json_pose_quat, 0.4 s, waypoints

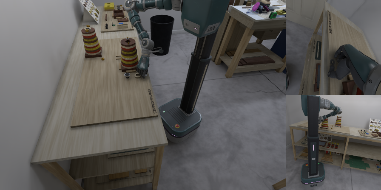R 387 -71 871, 1 0 -100, 76 65 0, 18, tips 17 24 107, 17 70 107, 6 44 74, -10 40 66, -21 39 60. Base. Camera 867 688 1584, -36 -60 -71, -85 53 -1
{"arm": {"position": [0.387, -0.071, 0.871], "rotation": [0.004, 0.419, 0.908, 0.001], "gripper": 0.018, "thumb": [0.017, 0.024, 0.107], "index": [0.017, 0.070, 0.107], "middle": [0.006, 0.044, 0.074], "ring": [-0.010, 0.040, 0.066], "little": [-0.021, 0.039, 0.060]}, "base": [0.000, 0.000, 0.000]}

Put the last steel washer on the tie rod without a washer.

{"arm": {"position": [0.387, -0.071, 0.869], "rotation": [0.004, 0.421, 0.907, 0.002], "gripper": 0.016, "thumb": [0.017, 0.027, 0.106], "index": [0.017, 0.068, 0.108], "middle": [0.007, 0.044, 0.074], "ring": [-0.010, 0.040, 0.065], "little": [-0.021, 0.039, 0.059]}}
